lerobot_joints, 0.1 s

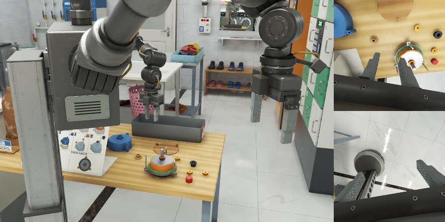R joints -19 131 19 112 -69 33 132, 415 -479 505, 0 0 -100, 0 -100 0, 110. L joints 92 63 -117 131 -69 -16 15, 347 378 223, 0 0 -100, 63 -77 0, 40. Torso joints 894. Base. Camera 30 -1045 765, 25 91 -33, 96 -26 1
{"right_j1.pos": -18.5, "right_j2.pos": 130.9, "right_j3.pos": 18.7, "right_j4.pos": 112.5, "right_j5.pos": -68.8, "right_j6.pos": 33.1, "right_j7.pos": 132.4, "right_grip.pos": 100, "left_j1.pos": 91.9, "left_j2.pos": 62.6, "left_j3.pos": -117.4, "left_j4.pos": 131.1, "left_j5.pos": -69.3, "left_j6.pos": -15.6, "left_j7.pos": 14.6, "left_grip.pos": 36, "t1.pos": 894.4, "forward.pos": 0.0, "left.pos": 0.0, "turn_left.pos": 0.0}

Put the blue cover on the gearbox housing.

{"right_j1.pos": -18.5, "right_j2.pos": 130.8, "right_j3.pos": 18.6, "right_j4.pos": 112.4, "right_j5.pos": -68.8, "right_j6.pos": 33.1, "right_j7.pos": 132.3, "right_grip.pos": 100, "left_j1.pos": 88.7, "left_j2.pos": 72.3, "left_j3.pos": -118.6, "left_j4.pos": 130.4, "left_j5.pos": -66.6, "left_j6.pos": -18.9, "left_j7.pos": -4.1, "left_grip.pos": 36, "t1.pos": 894.4, "forward.pos": -0.1, "left.pos": 0.0, "turn_left.pos": 0.0}
